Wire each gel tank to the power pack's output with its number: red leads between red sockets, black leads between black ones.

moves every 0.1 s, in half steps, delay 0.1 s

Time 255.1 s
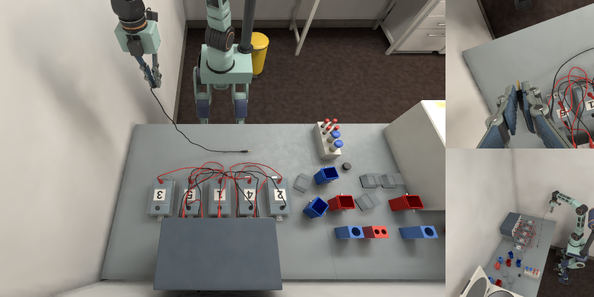C563 R442625381497600494600503493010e489559460

R500544500e500542500
R500540500e500542500
R500542500e500542500
R500542500e500542500
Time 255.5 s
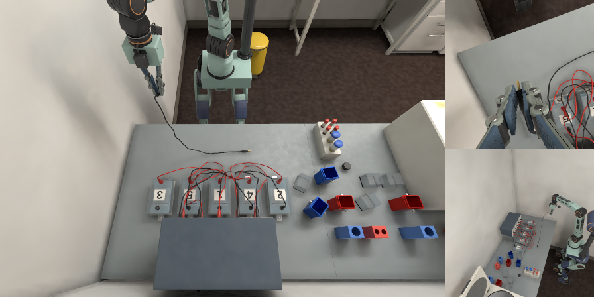C563 R442634381497600494600503493010e489568460

R500542500e500542500
R500542500e500542500
R500542500e500542500
R500542500e500542500
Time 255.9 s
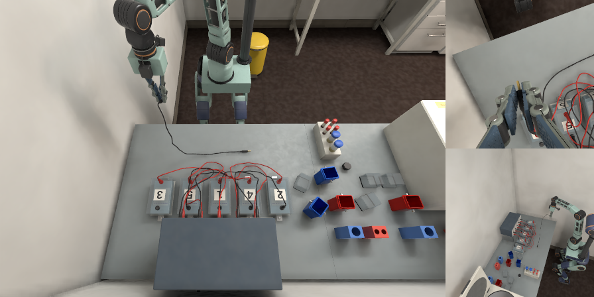C563 R442644381497600494600503493010e489578460

R500540500e500542500
R500540500e500542500
R500542500e500542500
R500540500e500542500
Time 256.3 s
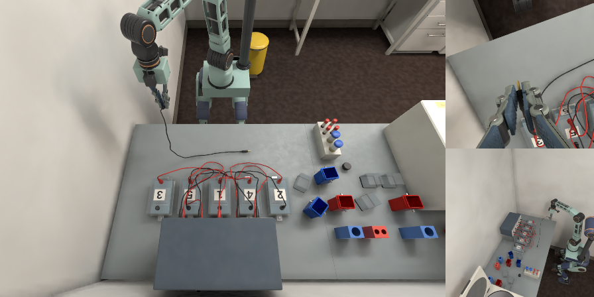C563 R442653381497600494600503493010e489587460

R500540500e500542500
R500536500e500542500
R500526500e500538500
R500512500e500522500
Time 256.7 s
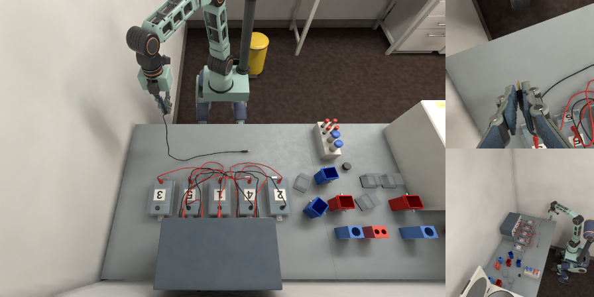C563 R442660381497600494600503493010e489596460

hold
hold
hold
hold
R501502496
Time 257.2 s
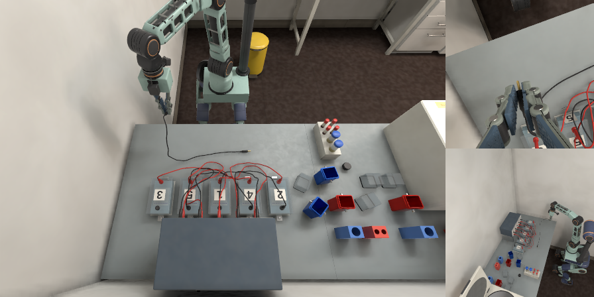C563 R442660381497600494600503493010e489596460

R502508473496504499500
R505516444491508497500
R507526420478512504500
R507530401465514510500
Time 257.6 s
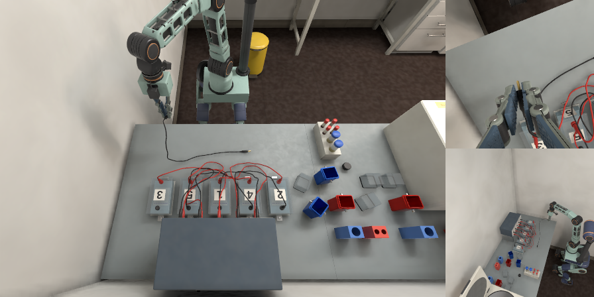C563 R442663373497599489599501488010e488597456

R509532387457518511500
R507534377455520512500
R508536371446520515500
R509534373437518521500
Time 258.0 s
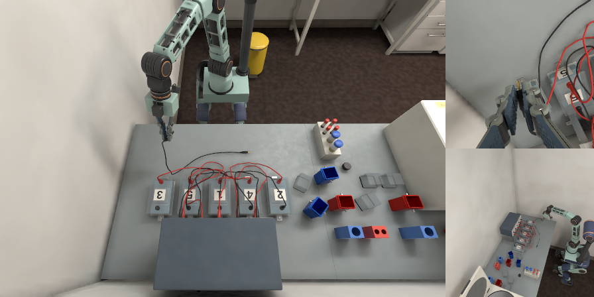C563 R444670348486591461597504474010e489597455

R506528393442516518500
R503526410454514514500
R498526417463512510500
R495538412469508507500
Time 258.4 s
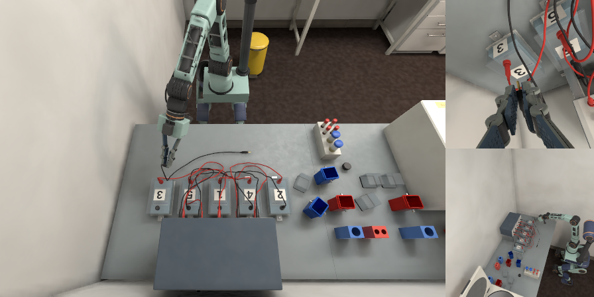C563 R445676326470569434592503462010e490598449

R486550407476506504500
R478552419487502504500
R473544436492502503500
R470532444
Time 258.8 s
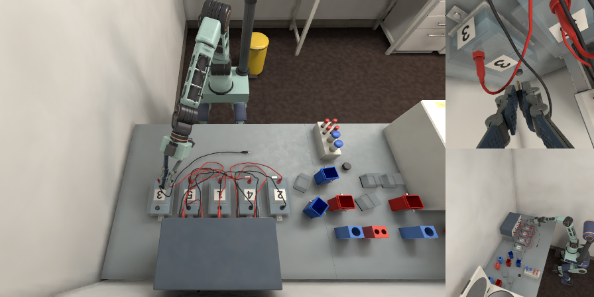C563 R441687308466558426591500458010e494606429

R473520448
R476510453498500500500
R479504459
R485502474
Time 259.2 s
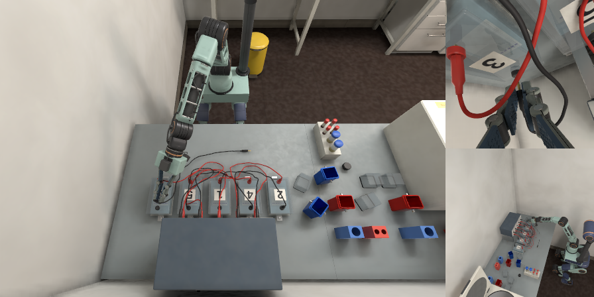C563 R436691297465557426591500457010e489612421

hold
hold
hold
hold
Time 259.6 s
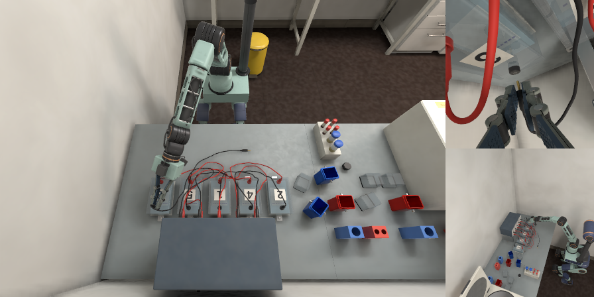C563 R435691294465557425591500458010e488612420

hold
R500510502
R500518502
R500520502
R500516500
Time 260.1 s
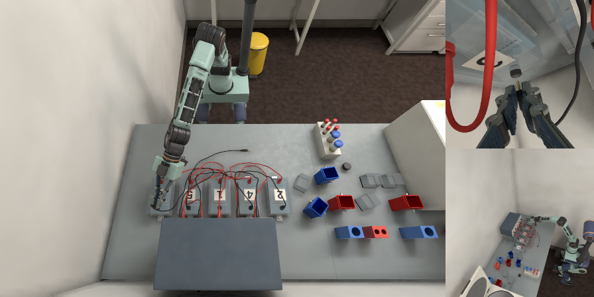C563 R435693295465557425591500458010e489613418

R500514500
R500512500
R500508502
hold
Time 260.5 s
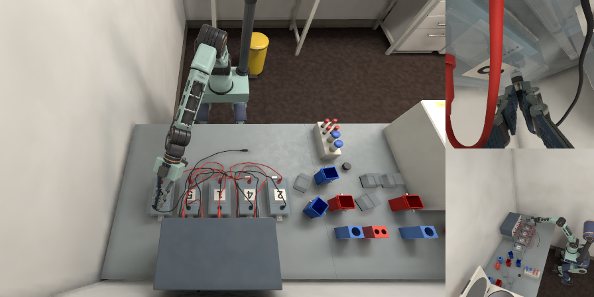C563 R435695295465556425591499458010e490614417

hold
R500520500
R500536500
R500548500
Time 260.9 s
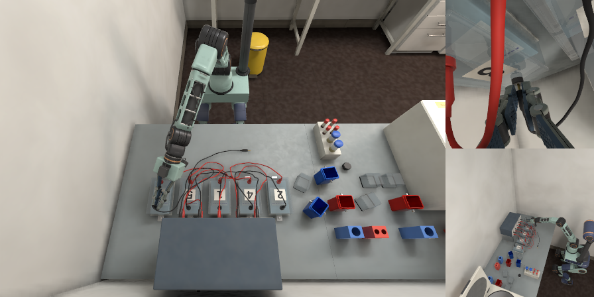C563 R435697295465556425591499458010e492615416

R500558500
R500560500
hold
hold
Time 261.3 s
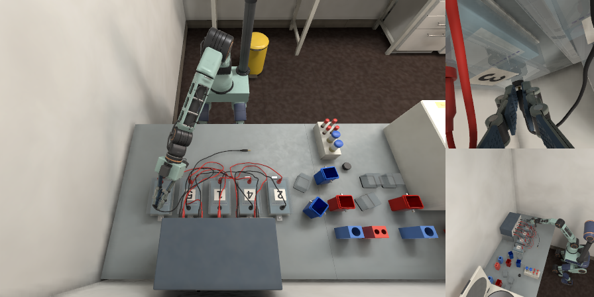C563 R435697295465552422591499458010e495616414

R500544500
R500536498
R500554500
R500572500
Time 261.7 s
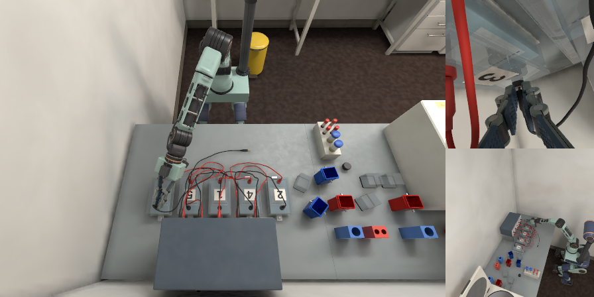C563 R435697295465554423591499458010e494615415

R500576500
hold
hold
R500556498
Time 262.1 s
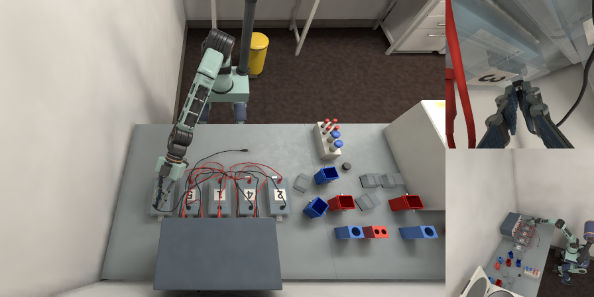C563 R435697295465551422591499458010e496616414

R500542498
R500562498
R500586500
R500592500
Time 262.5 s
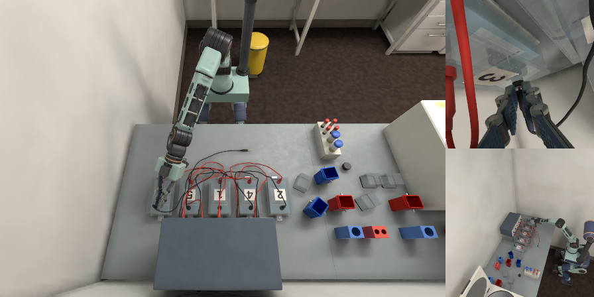C563 R435697295465552422591499458010e496616414

hold
R500592498
hold
R500588498
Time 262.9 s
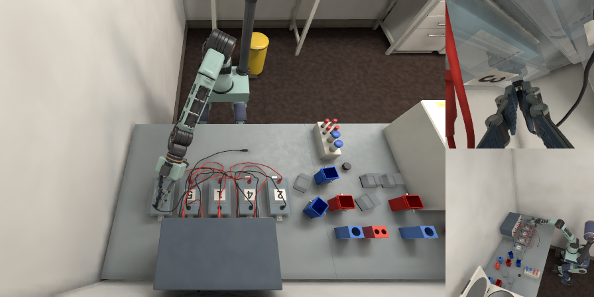C563 R435697295464550421591498458010e496617413

R500564498
R500536498
R500504498
R500474498
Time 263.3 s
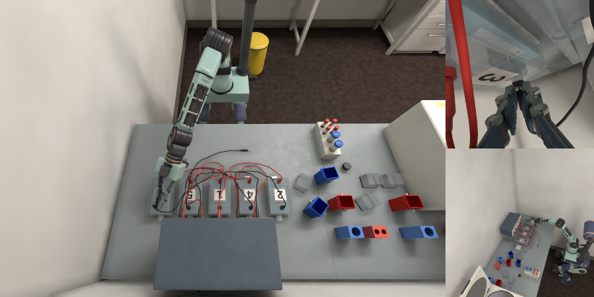C563 R435697295465555425591500457010e492615416

R500442500
R503416504
R512442524
R519474541
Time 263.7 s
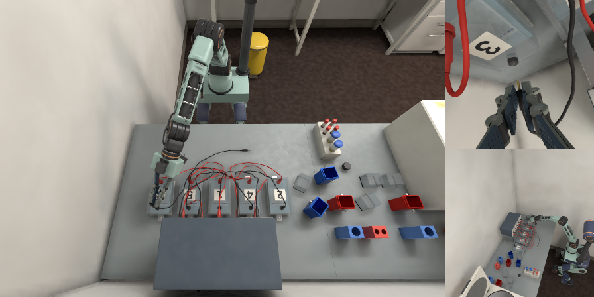C563 R436684297465557425591500458010e487609425

R520510543
R513540528
R500550498
R487540472
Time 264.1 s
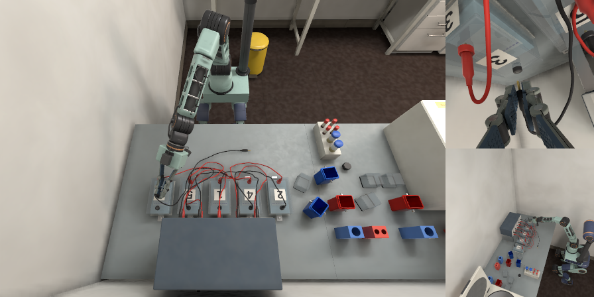C563 R439690302465556425591499458010e493608425

R481524459
R481508461
R488498476
hold
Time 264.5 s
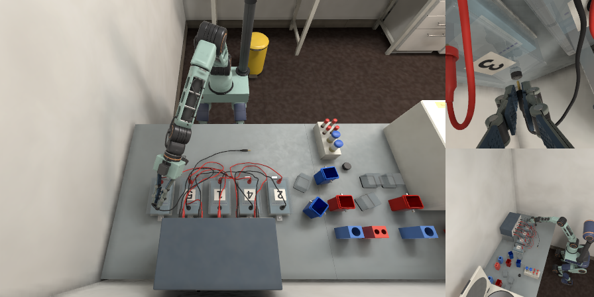C563 R435693295465557426590500457010e489613419

hold
hold
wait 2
R502506500
R502510500
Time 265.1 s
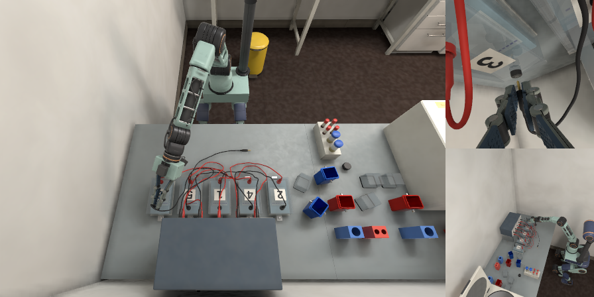C563 R435692295465557425591500458010e489613419

R502514498
R500514500
R500514500
R500514500
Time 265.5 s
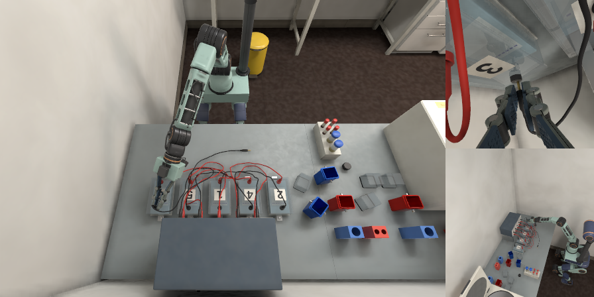C563 R435695295465557425591500458010e490614417

R502510500
hold
hold
R502522500
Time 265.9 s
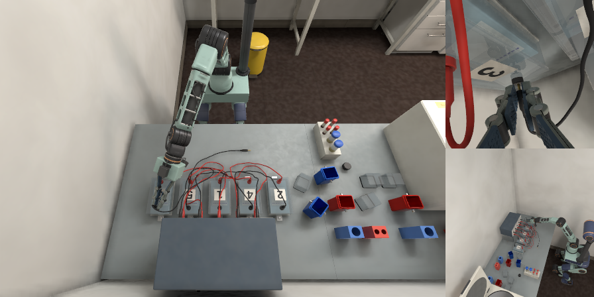C563 R435696295465556425591500458010e491614417

R502536500
R502548500
R502558498
R502562498
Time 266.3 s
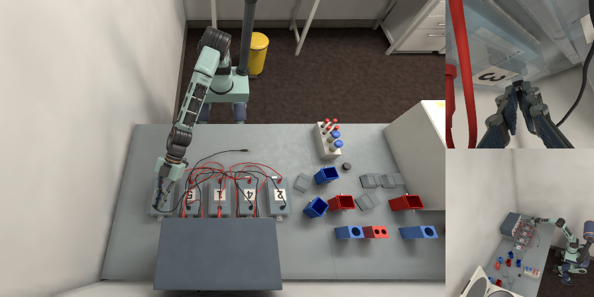C563 R435697295465553423591499458010e494616414

hold
hold
R502546498
R502538498
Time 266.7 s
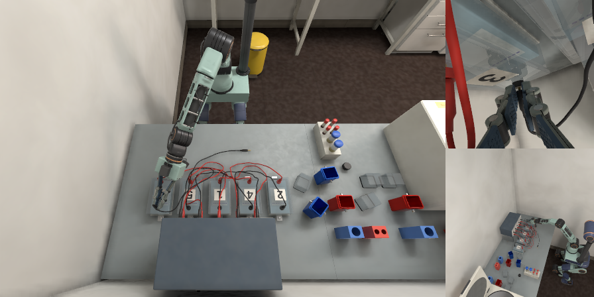C563 R435697295465553423591499458010e495616415

R502556498
R502574498e509526468
R502578498e509526468
R502580498e496522476
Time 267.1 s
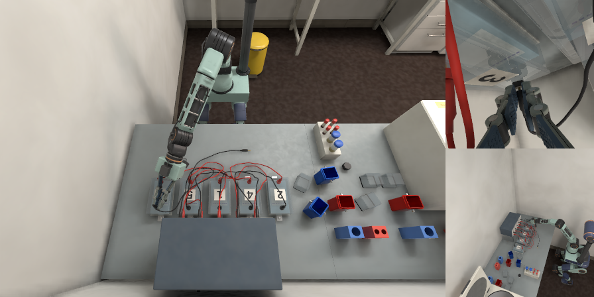C563 R435697295465552422591499458010e497616413

hold
hold
R502558498
R502544498
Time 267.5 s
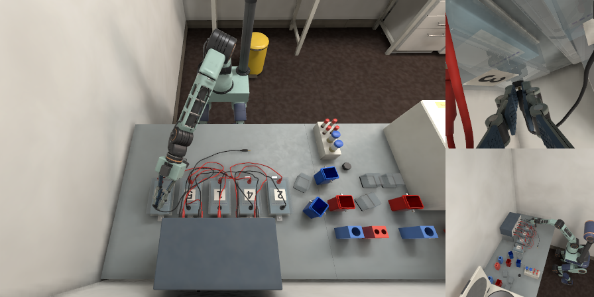C563 R435697295464552422591499458010e497616414

R502564498
R502588498
R502594498
hold
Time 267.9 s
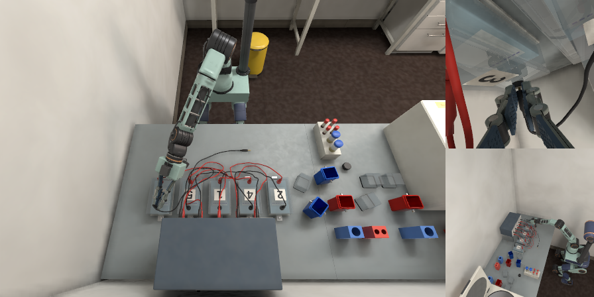C563 R435697295464550421591498458010e498617413

hold
R496514490502500500500
hold
hold
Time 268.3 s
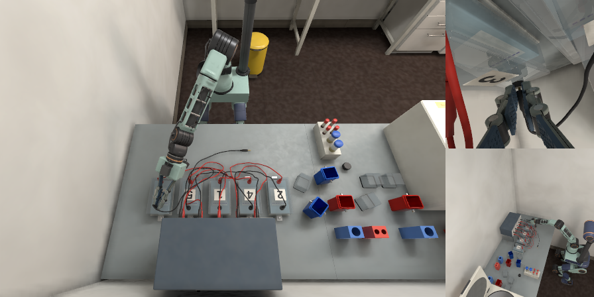C563 R435697295464551422591499458010e498617414

hold
hold
hold
R498514490500500500510
R498514490500500500508
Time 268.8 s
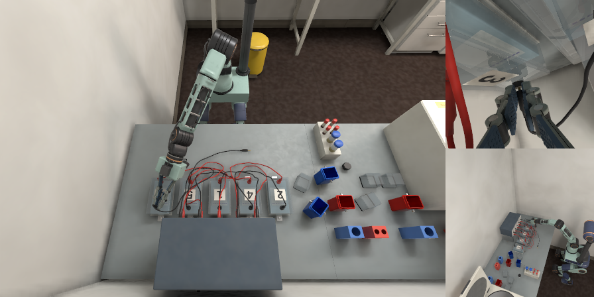C563 R435697295464551422591499458010e499616414

hold
hold
hold
hold
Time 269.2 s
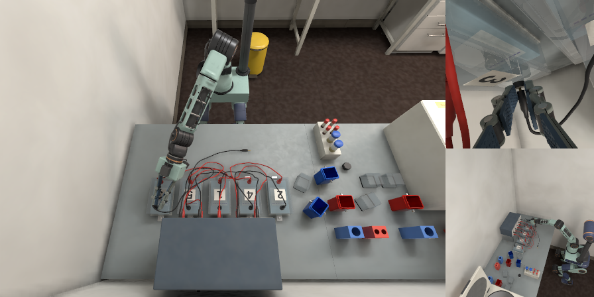C563 R435697295463551422590499457017e499617413

R501502492
R501494494
R501492494
hold
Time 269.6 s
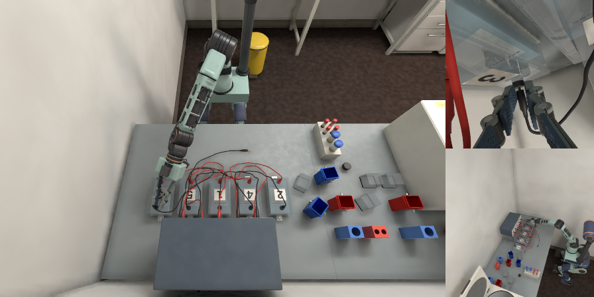C563 R435697295464551422590499457017e498616414

hold
hold
hold
R500500500
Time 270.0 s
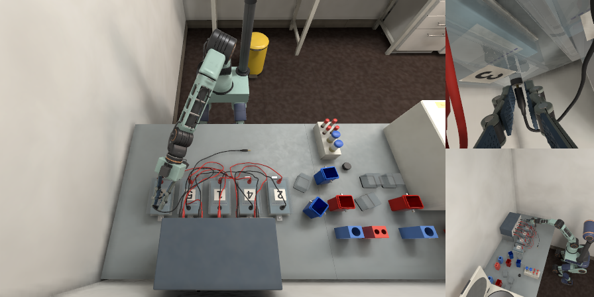C563 R435696294464551422591499458018e498616414

R500500500500500500482
hold
hold
hold
hold
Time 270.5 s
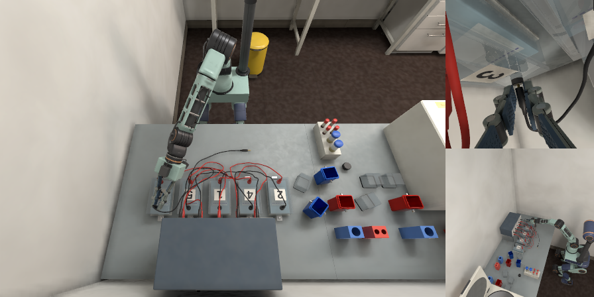C563 R435696294464551422590499457014e498616414

hold
hold
hold
R502500500500500500510
R502500500500500500505
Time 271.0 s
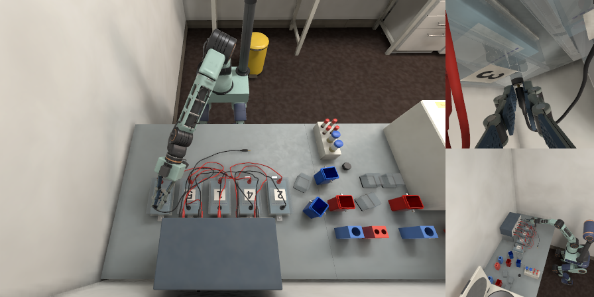C563 R435696294464551422591499458015e498616414

hold
hold
hold
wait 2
R503494504
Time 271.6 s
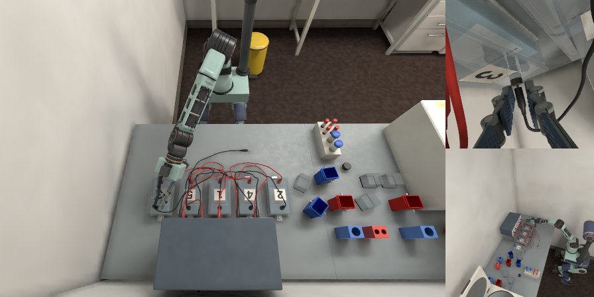C563 R435696294464551422591499458019e498616414

R505488507
R505490507
hold
hold
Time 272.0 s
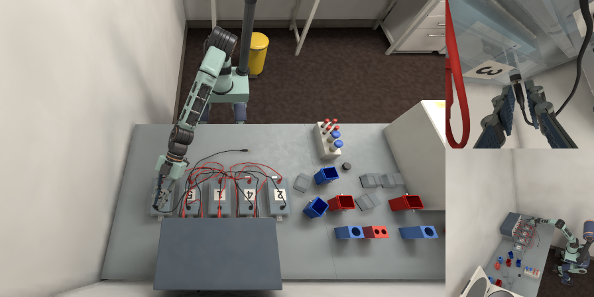C563 R436695295464551422590499457019e498615416

hold
R498500500500500500481
R496500501
hold
hold
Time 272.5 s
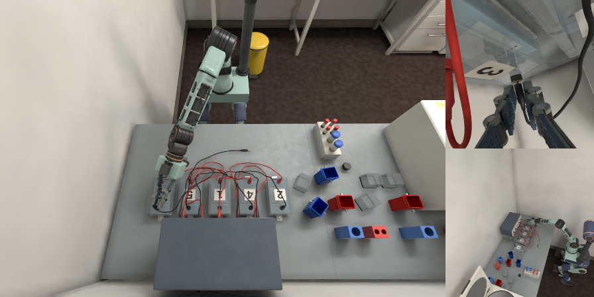C563 R435695295464551422590499457010e498615416

hold
hold
R500512500
R500526500
